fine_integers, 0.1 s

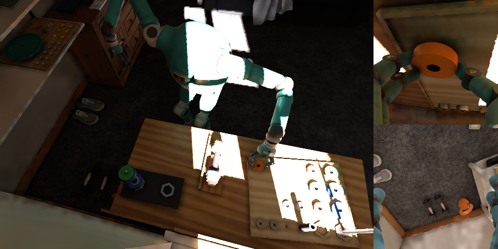R 225 -434 190, -1 -1 -100, 0 100 -1, 126, tips 0 -75 146, 12 74 147, -12 74 147. L 306 610 40, 46 8 -88, -32 94 -8, 44, tips 0 31 145, 12 -33 147, -12 -27 146. Base. Camera 799 519 1181, -37 -30 -88, -56 83 -4
22501,-43444,18995,-8,-31364,165,12610,0,-7492,14557,1151,7366,14673,-1152,7366,14673,30646,61045,3962,-4644,26092,21,4369,0,3070,14459,1152,-3289,14668,-1151,-2728,14612,0,0,0

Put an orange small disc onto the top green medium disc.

22493,-43484,18991,-10,-31369,161,12610,0,-7487,14560,1152,7360,14675,-1151,7360,14675,32729,59696,7184,-4540,26122,-26,2885,0,686,13688,1152,-893,14045,-1152,-1264,14222,0,-1,0
